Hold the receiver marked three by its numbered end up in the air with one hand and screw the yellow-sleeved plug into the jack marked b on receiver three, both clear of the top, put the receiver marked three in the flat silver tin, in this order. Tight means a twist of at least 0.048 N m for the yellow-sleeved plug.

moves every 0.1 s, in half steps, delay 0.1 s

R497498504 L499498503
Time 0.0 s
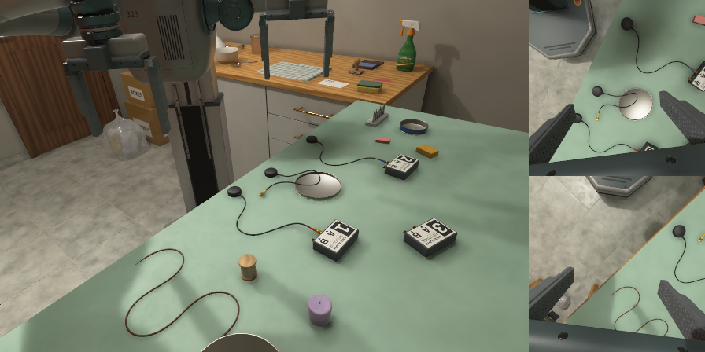C533 R434564394500600500600500494128e355508424 L519557444500600500600500494128e574476508

hold
L501498502500496500500
L504500503498492501500
L508502503498484501500
L512506503499478503500
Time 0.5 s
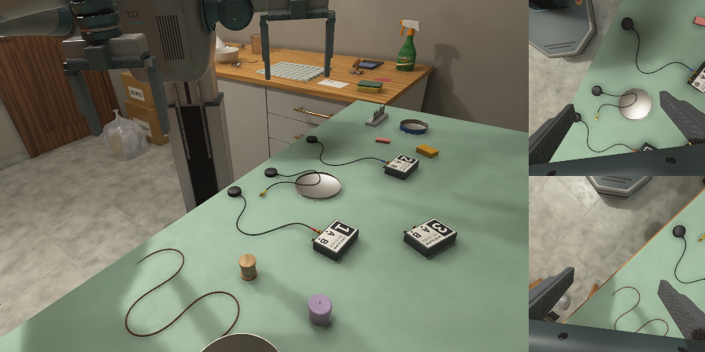C533 R434564394500600500600500494128e355508424 L520557444499600500600501498128e575477508

L518508500499472503500
L522512500500464504500e519534513
L524514500498458505500e523544516
L527520501499452507500e524550517
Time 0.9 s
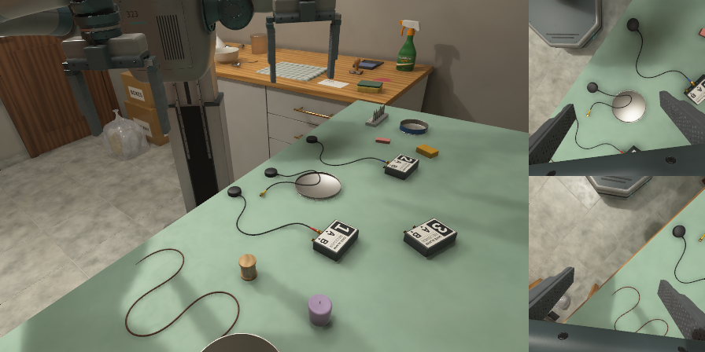C533 R434564394500600500600500494128e355508424 L523559444497600499599503517128e578482511

L526524499499446507500e524554517
L526528499502442508500e525560515
L525532497502436508500e524566513
L522538496504434509500e524572509
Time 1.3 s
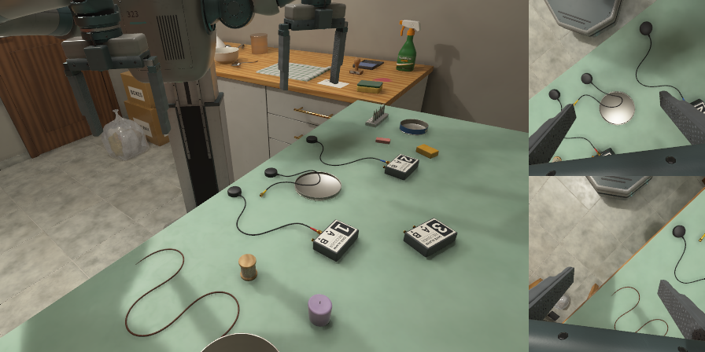C533 R434564394500600500600500494128e355508424 L528564443493600497588508547128e582492515

L520544495505430511500e522580505
L514548493508428512500e521588499
L508552489508428512500e517590494
L500556487510428511500e515598484
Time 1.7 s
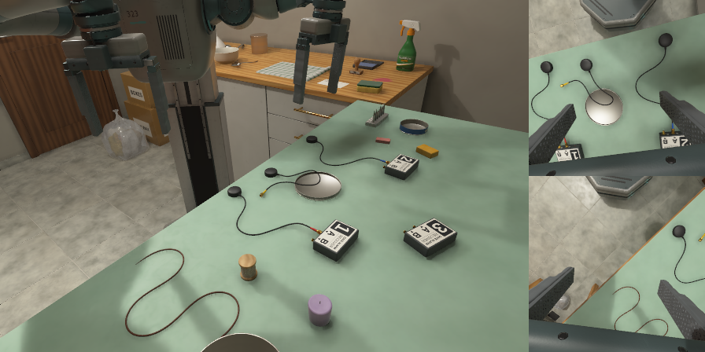C533 R434564394500600500600500494128e355508424 L531571442487599497561511578128e585505516

L492560484511428510500e510600475
L483560479514426511500e507602463
L475560474515428508500e500602453
L467560472517430507500e496600444
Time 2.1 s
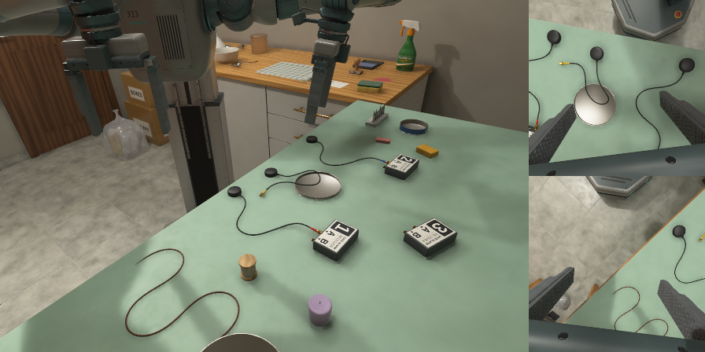C533 R434564394500600500600500494128e354509424 L529582438482598498524507597128e587520512

L459558469518432505500e490596436
L452554465518434505500e483588431
L446550461518436500500e480576425
L444544460517438499500e472568418
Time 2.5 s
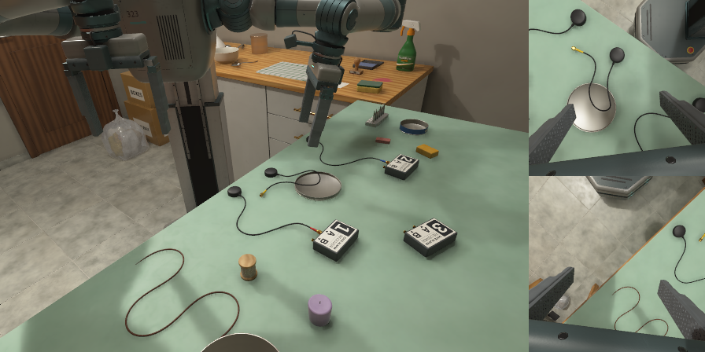C533 R434564394500600500600500494128e354508424 L523591432479598501486496599128e585534501

L441540460516440497500e469556417
L438534459515444495500e466548414
L438530459512446492500e464536415
L438524459511450490500e461528414
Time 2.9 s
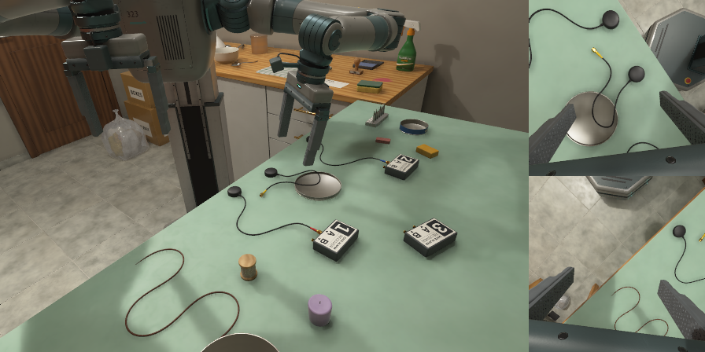C533 R434564394500600500600500494128e355508424 L513598425480598503454488588128e580542488

L441518460509452487500e460522415
L444514460507454488500e456516417
L446508461505458487500e455508420
L452506463502460486500e458500427
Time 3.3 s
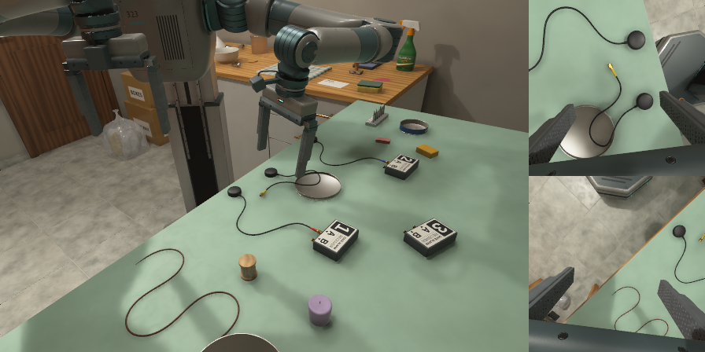C533 R434564394500600500600500494128e355508424 L504601418486599504432488572128e573545474

L456502468500464487500e459496433
L459500471498468487500e463494440
L465496472498470487500e465492446
L471496476498474487500e468490451
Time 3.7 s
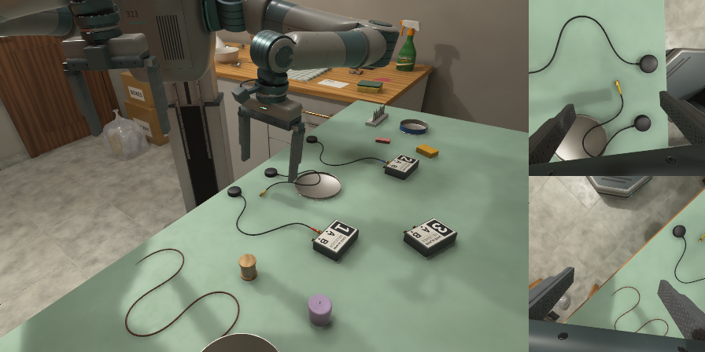C533 R434564394500600500600500494128e355508424 L498601412493600502419493558128e568544464

L474494479497478488500e471492458
L479494483496482491500e475490466
L483494488497486493500e481492474
L488496493497490495500e487496482
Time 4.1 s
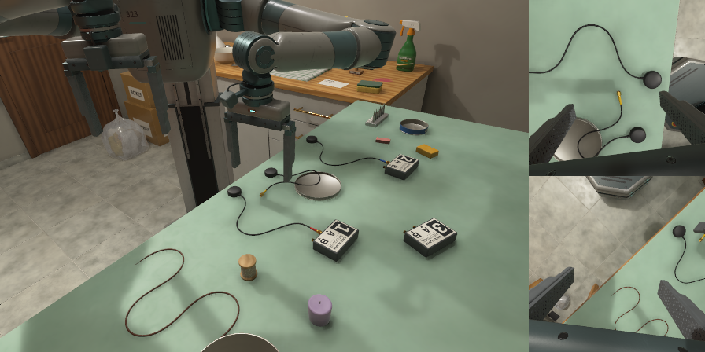C533 R434564394500600500600500494128e355508424 L494601409499600501412498548128e564542458

L491496495e489496485
hold
L496496502500498500500
hold
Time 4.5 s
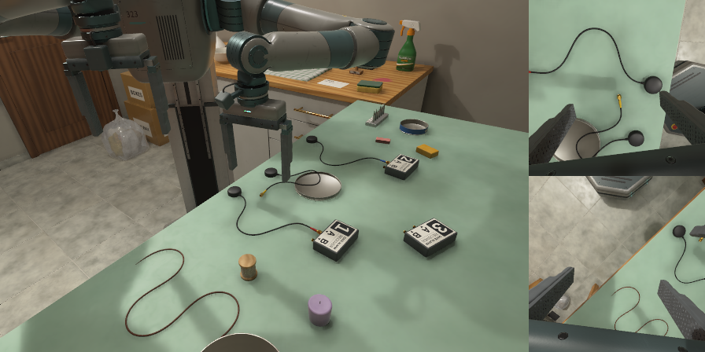C533 R434564394500600500600500494128e355508424 L493601408500600500411500545128e562542457

L499498503
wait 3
L497496504
hold
L495494504
hold
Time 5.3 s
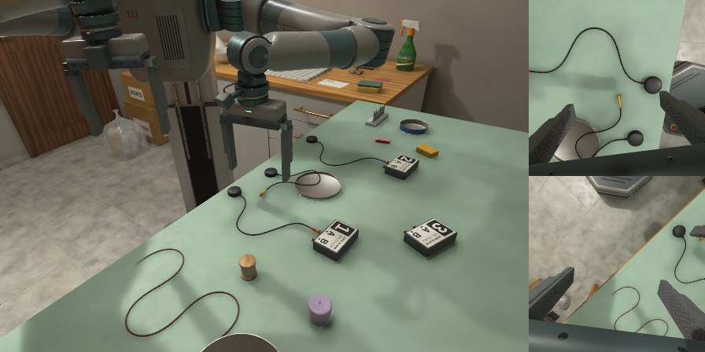C533 R434564394500600500600500494128e355508424 L493601408500600500411500545128e563541457

hold
hold
L499500503500500500478
L499508503
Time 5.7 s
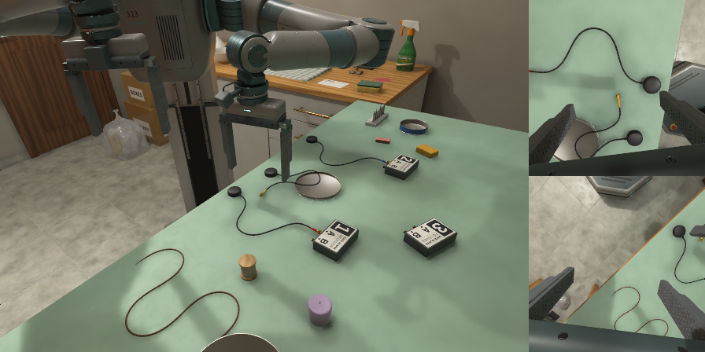C533 R434564394500600500600500494128e355508424 L493600408500600500411500545119e563541457

L499520503499500498460
L498540505499500498460
L498558505499502498460
L498568505500502500460
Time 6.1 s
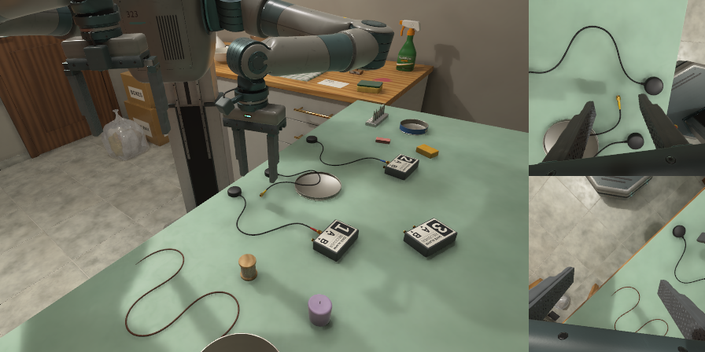C533 R434564394500600500600500494128e355508424 L493606408500600500411500545039e562544457

L498570505500500500477
L498560505
L498546505
L499530503
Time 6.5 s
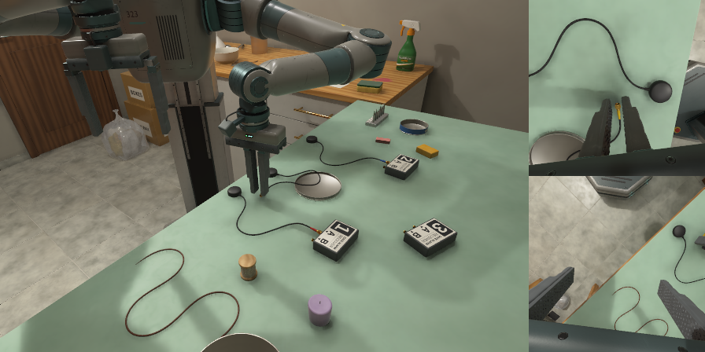C533 R434564394500600500600500494128e355508424 L493617409500600500411500545016e562549458

L499518503
L498510501
hold
hold
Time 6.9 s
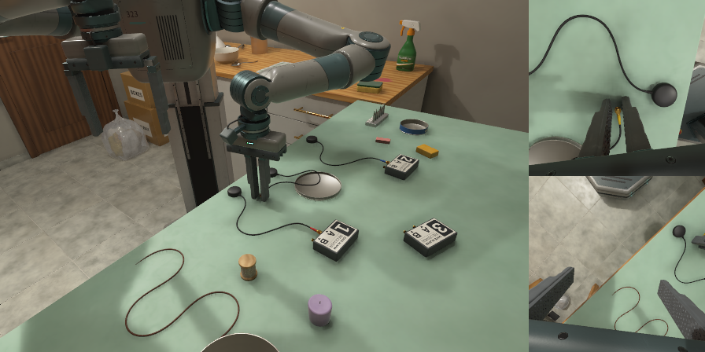C533 R434564394500600500600500494128e355508424 L493619409500600500411500545016e562550458

hold
L499500503500500500484
hold
hold
hold
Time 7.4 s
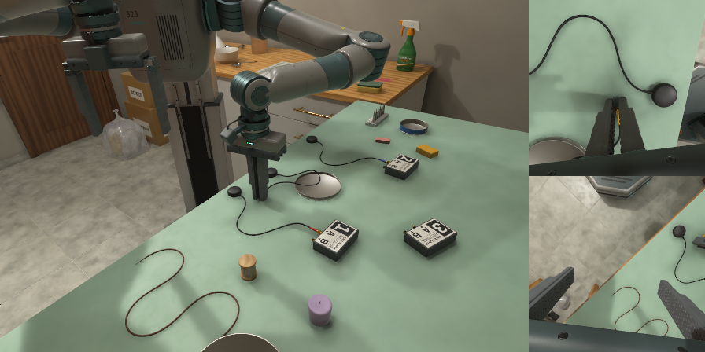C533 R434564394500600500600500494128e355508424 L493619409500600500411500545008e562550459

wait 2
R504500503499506498500 L499496503
R513502505497512495490 L499490503
R527506509493524490500 L499480503
R539510512491536486491 L498468501
R552512515489550481500 L498460501500498500500
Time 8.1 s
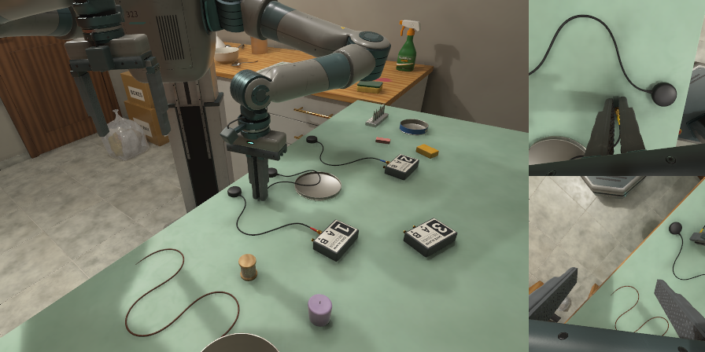C533 R436565395503600498599497486109e355509424 L493618409500600500411500545008e562549459

R562516515489558477490 L500456500500494500500
R569518518489562472500 L506460499504484503500
R570518517493564470491 L509466496506476504500
R570518517493564468500 L514474493507468506500
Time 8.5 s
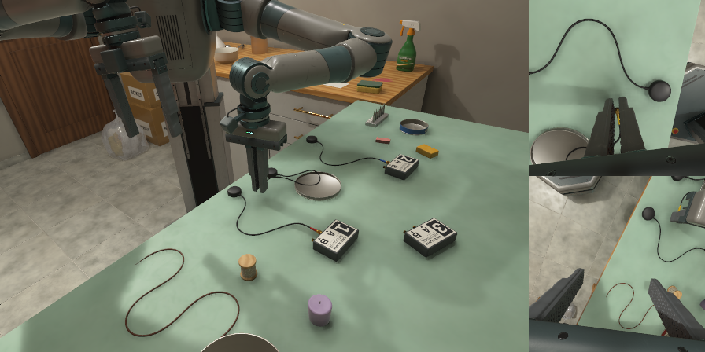C533 R447568397514598489588483456090e355512424 L494612409499600501409499541008e563546459

R570516517495564467490 L516478492509462505500
R571516519496562464500 L516482492510458506500
R571516519498562463491 L518484491512458506500
R571516519500560462500 L518484491512456506500
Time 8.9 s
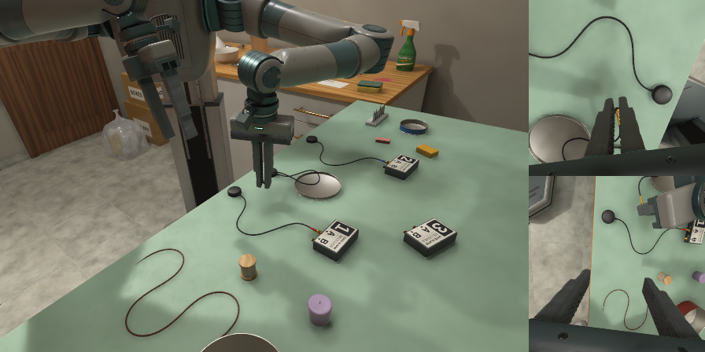C533 R458571400526594480563468429071e357517423 L497608407495600506402494520008e564545460

R570516517503560461490 L519484493511456504500
R570516517504558458500 L519484493511456504500
R570514517506558457491 L517484494512458503500e503492501
R571514519508556456500 L517484494512458503500e503490501
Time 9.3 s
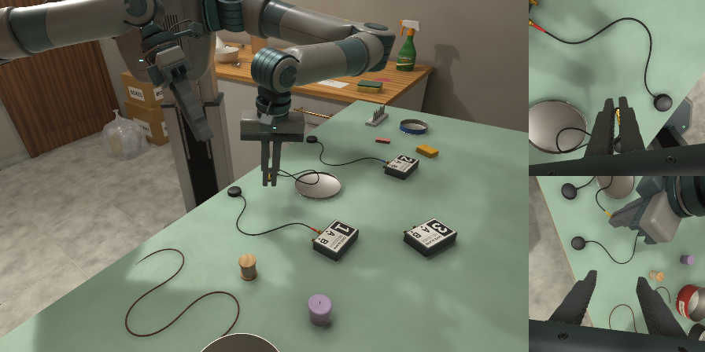C533 R470574402537588471527459413052e361525423 L500606406490599510401491495008e565544461

R569514520510554455490 L517484494512458503500
R569514520511554453500 L517486494514456502500
R569514520512552450490 L517484494514456502500
R569514518513550449500 L517484494516458501500
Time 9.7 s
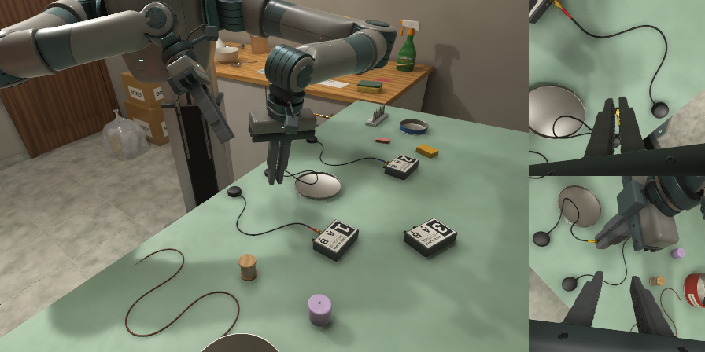C533 R482577405548579462489463408032e367536423 L503604404485598515405490470008e566543461

R569514518515548448492 L519484493516458501500
R568514517516546450500 L519484493516458501500
R568516517517542452495 L519484493517458499500
R563520507515536457500 L518484496517458499500
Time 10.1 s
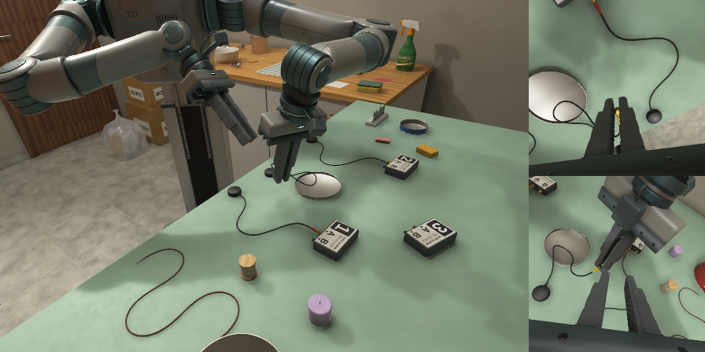C533 R493580408557569455456479413019e374553427 L507602403480596520415493448008e566542461

R558526501510528466500 L518484496517460499500
R548532490507520477500 L515484495517462499500
R540534486502512486500 L513486496514466498500
R528528484 L510490498513474498500
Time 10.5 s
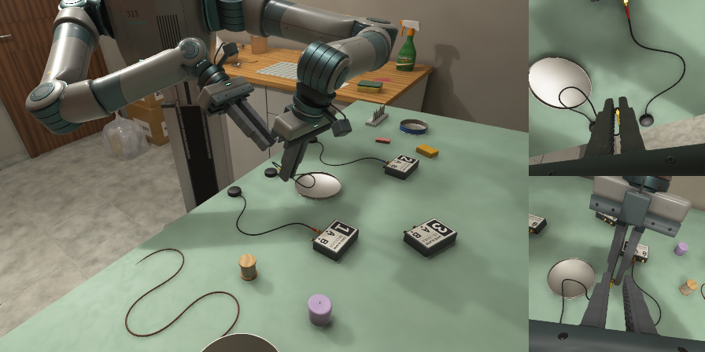C533 R503585407561561450440495420019e380564432 L510600402475594524429499430008e566542461

R519520489 L506492499508482498500
hold
R502504499
hold
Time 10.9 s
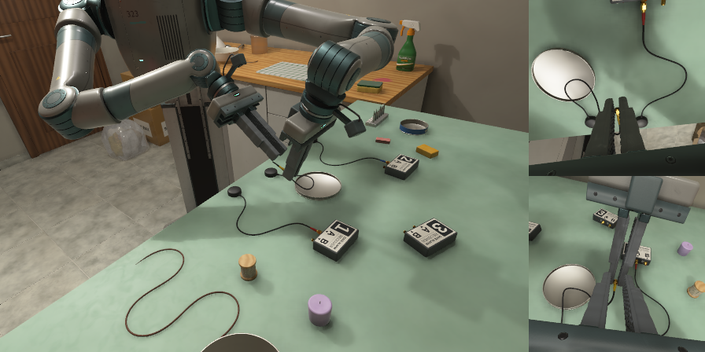C533 R507588405562560449439496421019e382566433 L511599401473593526437503423008e566542461

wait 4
R497496504
hold
hold
R496496502
hold
hold
R499500503
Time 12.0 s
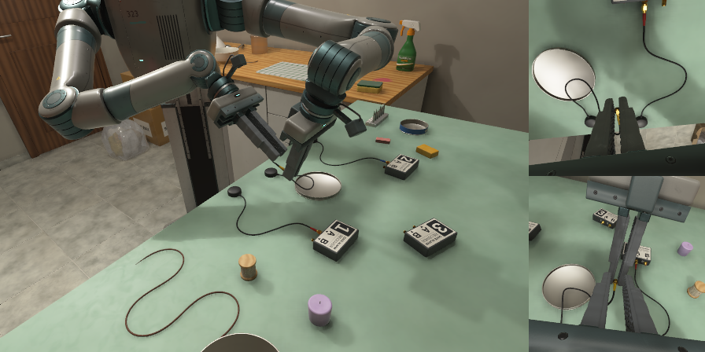C533 R506588405562560449439496421019e382566433 L511599401473593526437503423008e566542461

R499504503499500498500
R501510502498500496500
R500516500496500495500
R501522497495502494500
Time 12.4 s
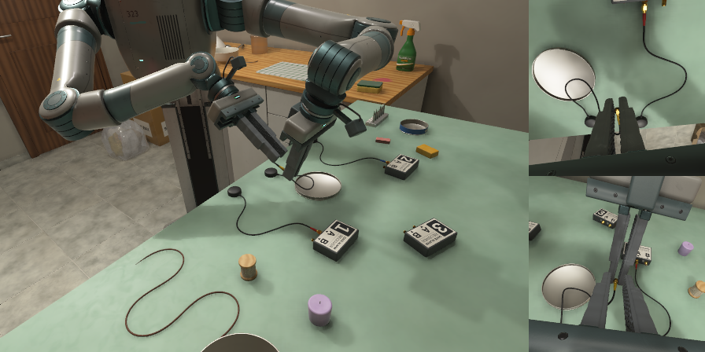C533 R507590405563559449439496421019e381568434 L511599401473593526437503423008e566542461

R503526496494502492500
R503526496494502492500
R504524498492502493500
R503518501
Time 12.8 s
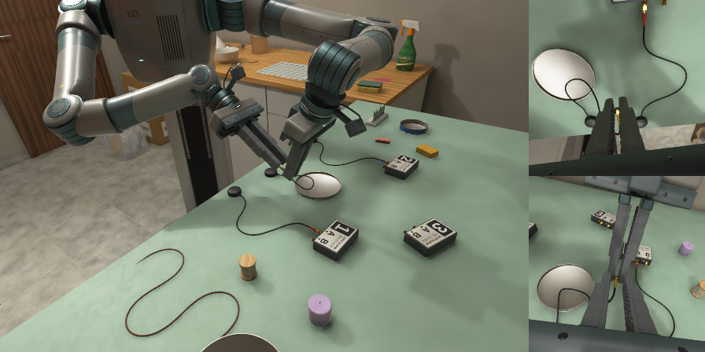C533 R507594404564554446438496422019e380573436 L511599401473593526437503423008e566542461

R501512502496500495500
hold
hold
R498498501
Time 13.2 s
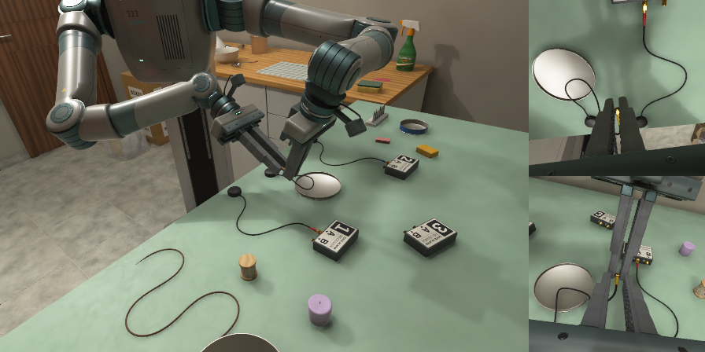C533 R508596404565552445438496422019e380576437 L511599401473593526437503423008e566542461

hold
R499498503500500500481
R499496503
hold
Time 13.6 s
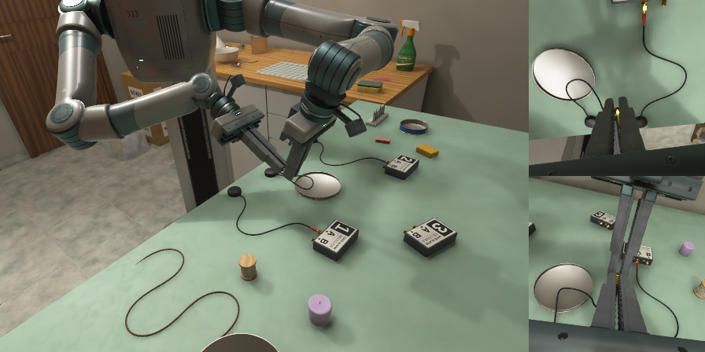C533 R508596404565552445438496422003e380576437 L511599401473593526437503423008e566542461

hold
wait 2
L499498503500500500512
hold
hold
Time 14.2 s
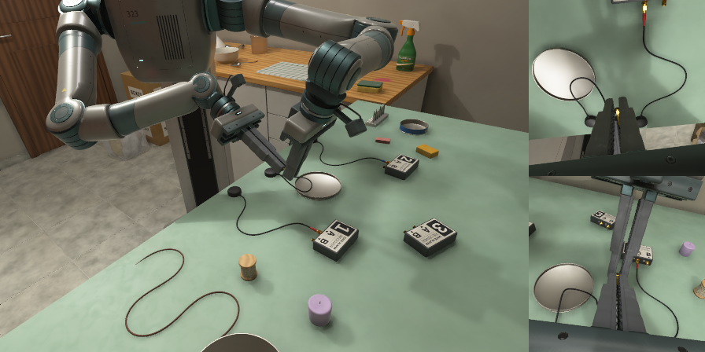C533 R508596404565552445438496422003e380575437 L511599401473593526437503423020e566542461

hold
L500496500
L503494496
L513490490500502500506
L523486483498504501500
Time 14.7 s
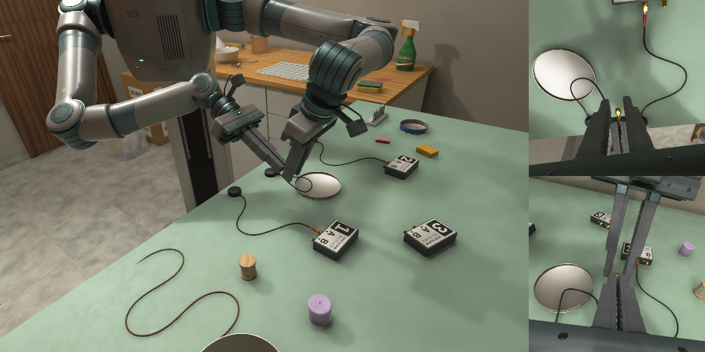C533 R508596404565552445438496422003e380575437 L512598401473593526437503423024e565541460

L541488474494514501507
L561492466488530503500
L582498459480550505507
L600508455472570507500
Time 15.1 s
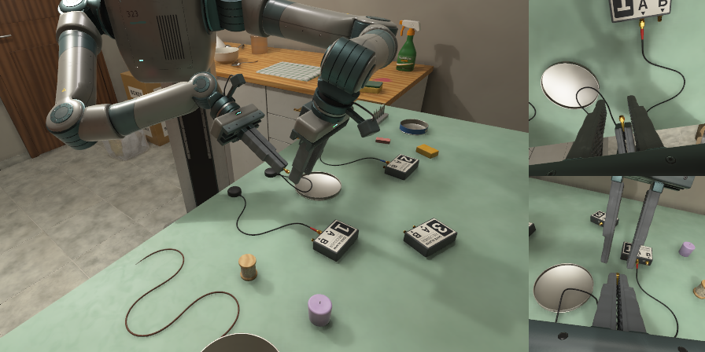C533 R508596404565552445438496422003e380575437 L519597396474593525429500429040e565540459

L613516453468584507507
L619520452467594505500
L623522452466598503507
L623522452468600502500
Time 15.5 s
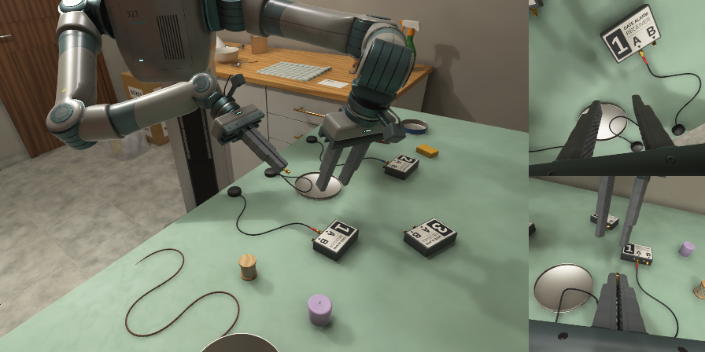C533 R508596404565552445438496422003e380575437 L538600388481596519405487470054e565540459

L625522451469602499506
L625522451472602498500
L625522451473602495507
L624522450476604491500
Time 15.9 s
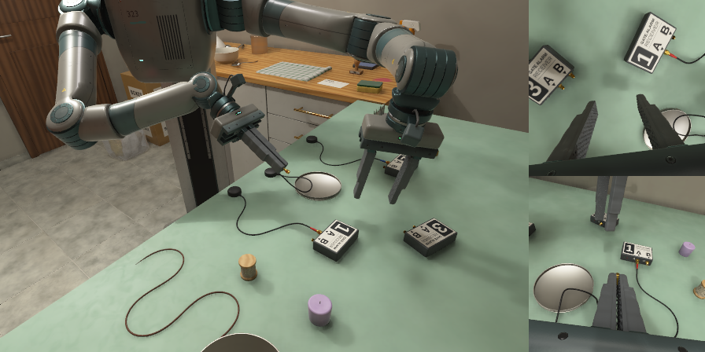C533 R508596404565552445438496422003e380575437 L558604380489599512405486528067e564539458

L620520454478600491505
L610518456481592489500
L590512466485574492500
L566508475488556493500
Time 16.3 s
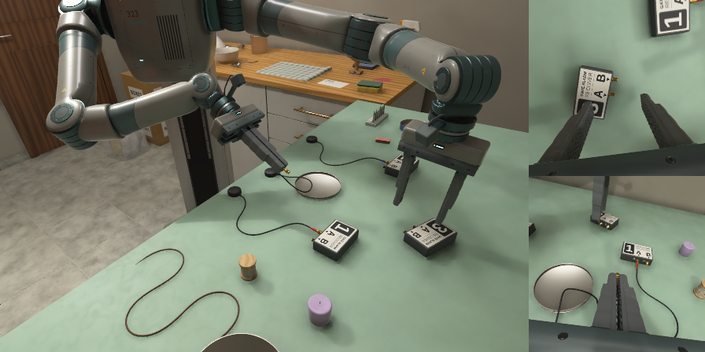C533 R508596404565552445438496422003e380575437 L577608373496600504433494574072e560538453

L541504485492536493500
hold
L508498498498508496503
hold
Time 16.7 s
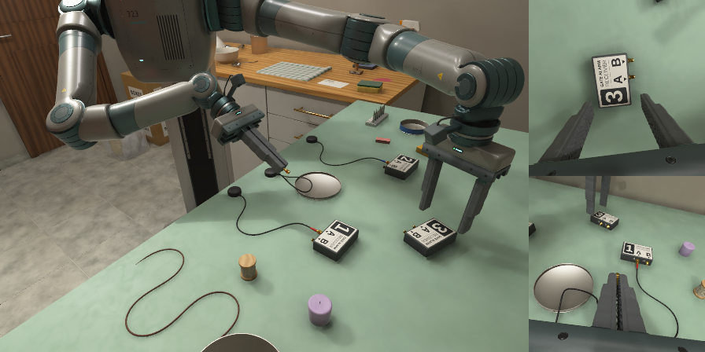C533 R508596404565552445438496422003e380575437 L585609370500600501450499586074e559538452

hold
hold
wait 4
L495496504
hold
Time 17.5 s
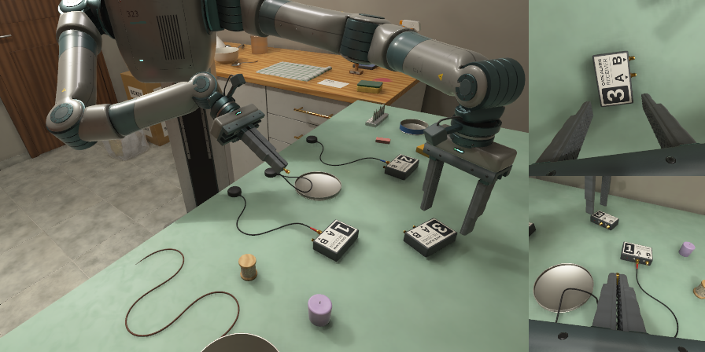C533 R508596404565552445438496422003e380575437 L585609370500600501450499587075e559538451

hold
hold
L495500504498500501500
L495508503498502501500
L494518501
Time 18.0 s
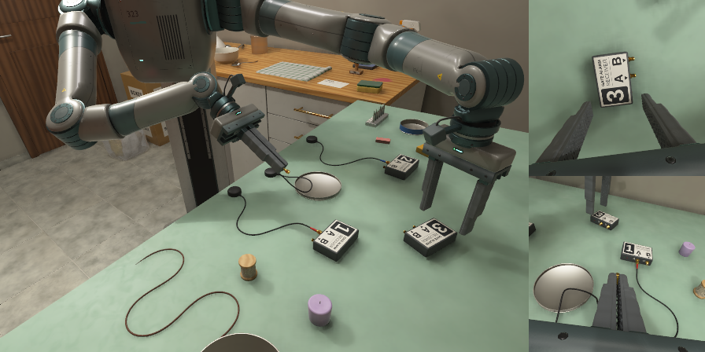C533 R508596404565552445438496422003e380575437 L585609370500600500451500587075e559538452

L494526501
L494530501500502500500
L495530503
L496522502
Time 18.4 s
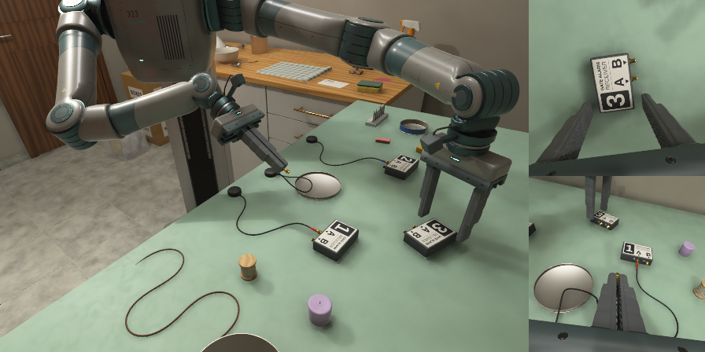C533 R508596404565552445438496422003e380575437 L584614370500600500452500587075e558540451

L497516504
hold
hold
hold
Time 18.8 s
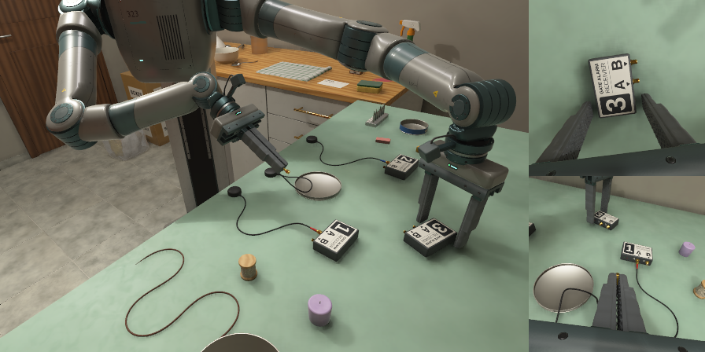C533 R508596404565552445438496422003e380575437 L584617369500600500452500588075e557542451

hold
L497496504497500499465
hold
hold
hold
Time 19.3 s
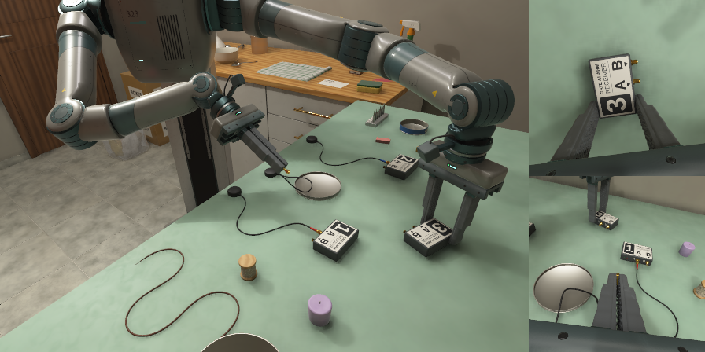C533 R508596404565552445438496422003e380575437 L584617369500600499452501588054e558542452

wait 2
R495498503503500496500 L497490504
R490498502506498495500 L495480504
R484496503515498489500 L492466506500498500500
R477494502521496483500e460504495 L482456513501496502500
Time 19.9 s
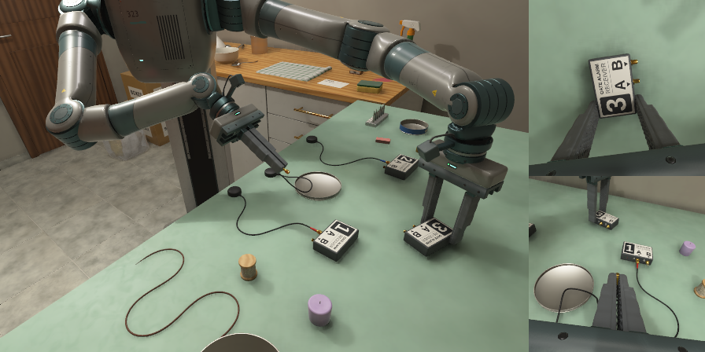C533 R507596404566552447438499422003e378576437 L584616369500600499452501588054e559541452

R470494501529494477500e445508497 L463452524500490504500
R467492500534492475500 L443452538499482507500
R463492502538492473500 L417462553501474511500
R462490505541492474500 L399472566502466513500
